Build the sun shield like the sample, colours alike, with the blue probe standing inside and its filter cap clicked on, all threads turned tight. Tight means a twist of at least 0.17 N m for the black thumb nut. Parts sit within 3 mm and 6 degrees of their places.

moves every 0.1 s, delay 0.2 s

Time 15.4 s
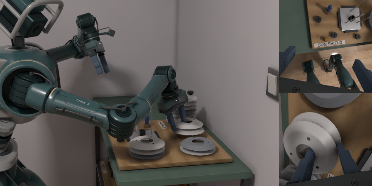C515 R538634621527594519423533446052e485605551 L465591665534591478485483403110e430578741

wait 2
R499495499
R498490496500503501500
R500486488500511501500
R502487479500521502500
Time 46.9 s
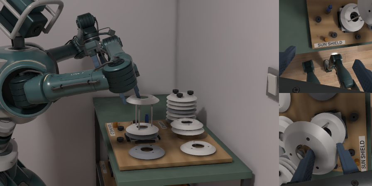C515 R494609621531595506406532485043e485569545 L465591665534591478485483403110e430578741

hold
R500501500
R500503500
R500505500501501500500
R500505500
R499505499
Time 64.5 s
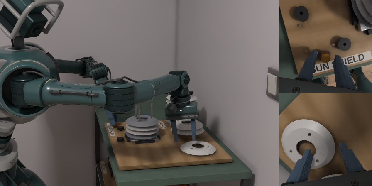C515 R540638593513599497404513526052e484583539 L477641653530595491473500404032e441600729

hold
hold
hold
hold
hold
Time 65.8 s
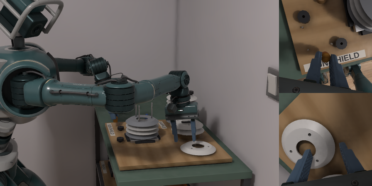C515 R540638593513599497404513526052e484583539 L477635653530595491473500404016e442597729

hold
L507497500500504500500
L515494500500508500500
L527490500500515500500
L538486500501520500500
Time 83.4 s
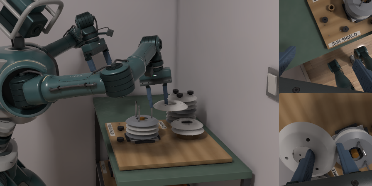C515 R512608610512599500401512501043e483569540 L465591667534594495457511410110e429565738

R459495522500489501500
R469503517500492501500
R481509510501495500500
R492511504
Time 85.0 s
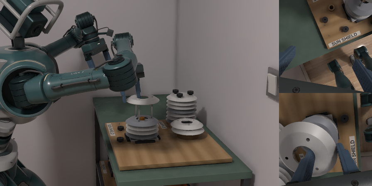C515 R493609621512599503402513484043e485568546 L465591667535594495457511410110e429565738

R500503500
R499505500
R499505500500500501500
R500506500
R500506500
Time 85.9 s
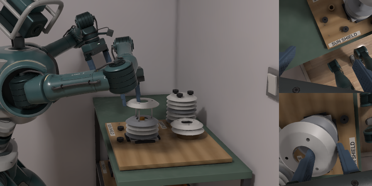C515 R493613621512599503402512484042e485570546 L465591667535594495457511410110e429565738

R500505500
R500505501
R500504501
hold
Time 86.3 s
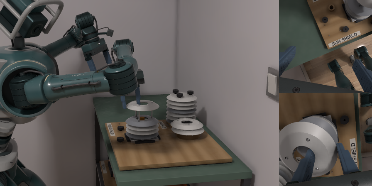C515 R493615621512599503402512484042e485571546 L465591667535594495457511410110e429565738

hold
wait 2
R500506500
R500514500
R500520499500499500500
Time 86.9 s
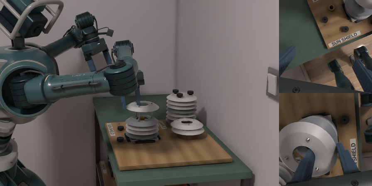C515 R493616621512599503402512484042e485572546 L465591667535594495457511410110e429565738

R500521499
R500516500
R500509500
R500504500
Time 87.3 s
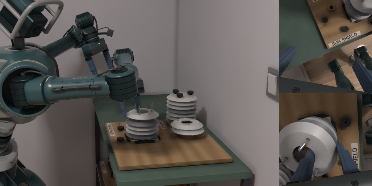C515 R493624621512599503402512483042e486575545 L465591667535594495457511410110e429565738

R500501500500500500510
hold
hold
hold
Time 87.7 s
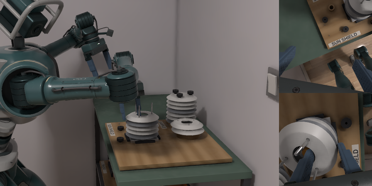C515 R493625621512599503402512483052e486576545 L465591667535594495457511410110e429565738

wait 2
R499497500
R499491500
R499477500
R500464499
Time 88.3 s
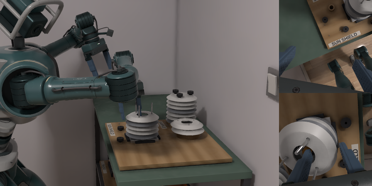C515 R493624621512599503402512483052e486576545 L465591667534594495457511410110e429565738

R502455500500500499500e496475502
R506457500500499499500
R517470501500495500500
R530488501499491501500
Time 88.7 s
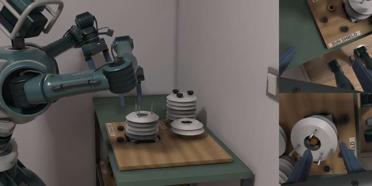C515 R494607621513599503402513482052e484567546 L465591667535594495457511410110e429565738

R544506501500488501500
R552518502500485500500
R555523502500484499500
R553523502500485499500
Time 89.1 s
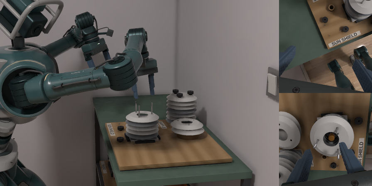C515 R508606620511599505406512469052e485567547 L465591667535594495457511410110e429565738

R550524501500486499500
R544525501500487499500
R532529501501490499500
R520532501501494499500
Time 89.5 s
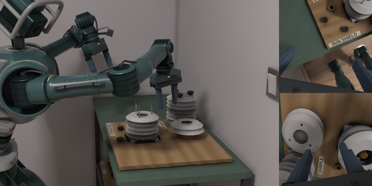C515 R531617620510599508415513448052e488575554 L465591667535594495457511410110e429565738

R509526501
R503517501
R500508501
hold
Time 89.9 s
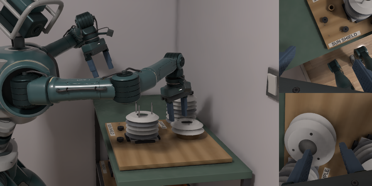C515 R537627620510599509418514444052e488580555 L465591667535594495457511410110e429565738

hold
R500503500
R501506500
R501511501
R502514502500501500500
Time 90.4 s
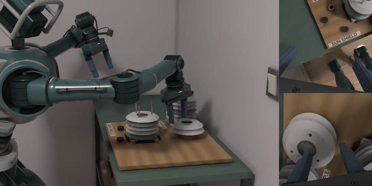C515 R536628620511599509418514444052e488581555 L465591667535594495457511410110e429565738

R502513502
R501509502
R500504501
hold
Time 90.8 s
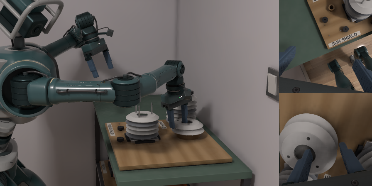C515 R537634621511599509418514445052e489583556 L465591667534594495457511410110e429565738

hold
R500500500500500500475
hold
hold
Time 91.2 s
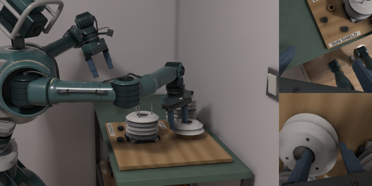C515 R537634621511599509418514445050e489584556 L465591667535594495457511410110e429565738

hold
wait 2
R500495500
R500486500
R500479500
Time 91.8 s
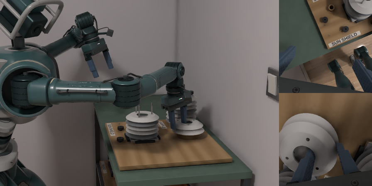C515 R537634621511599509418514445043e489583556 L465591667535594495457511410110e429565738

R500478500
R500484500
hold
R500499500
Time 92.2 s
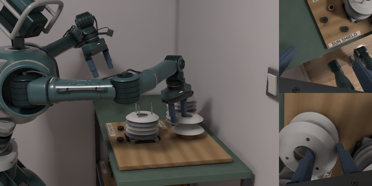C515 R537626621511599509418514445043e488580556 L465591667535594495457511410110e429565738

hold
hold
R500492500
R500482500
R497468500500501500500
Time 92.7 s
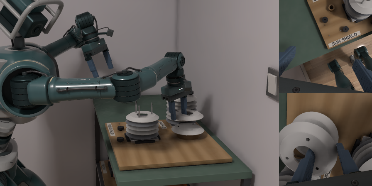C515 R537625621511599509418514445043e488579556 L465591667535594495457511410110e429565738

R492460499499503500500
R480464499499506500500
R466476499500510500500
R454488497500513500500e496490482
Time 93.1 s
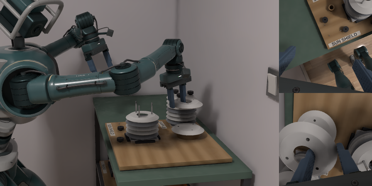C515 R533610621511599508416513448043e488572556 L465591667535594495457511410110e429565738

R446495497500515501500e495491481
R445498497500516501500
R447499497500516501500
R450501498500514500500
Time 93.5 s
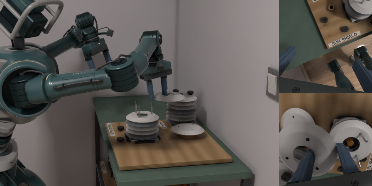C515 R515607621512599506408513464043e486569550 L465591667534594495457511410110e429565738

R456503498500512500500
R471505499500509501500
R485506499500505501500
R494505500
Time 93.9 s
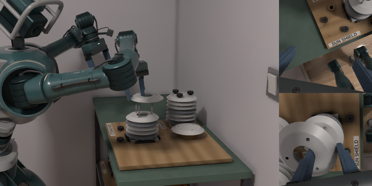C515 R495607621513599503403513482043e485567547 L465591667535594495457511410110e429565738

hold
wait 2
R500501500
R500503500
R500505500
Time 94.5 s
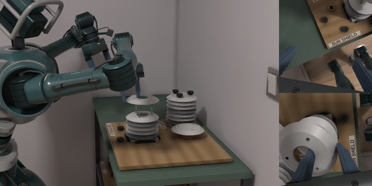C515 R493609621512599503402512485043e485568547 L465591667535594495457511410110e429565738

R501505500
R500505500
R500506500
R500506500
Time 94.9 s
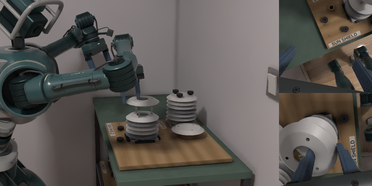C515 R493610621512599503402513485043e485568546 L465591667535594495457511410110e429565738

R500505500
R500505500
R500506500
R500505500
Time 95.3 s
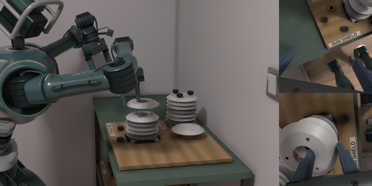C515 R493613621512599503402512485043e485570546 L465591667535594495457511410110e429565738

R500504500
R500503500
R500502500
hold
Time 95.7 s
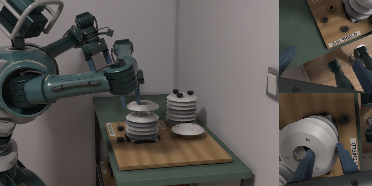C515 R493615621512599502402513485043e485571546 L465591667535594495457511410110e429565738

hold
R500504500
R500508500
R499512500501499500500
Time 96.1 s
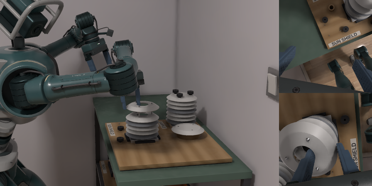C515 R493616621512599502402513485043e485571546 L465591667535594495457511410110e429565738

R499513500
R500510500
R500505500
hold
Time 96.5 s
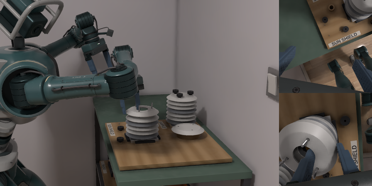C515 R493620621512599503402513484043e485573545 L465591667535594495457511410110e429565738

R500500500500500500510
hold
hold
hold
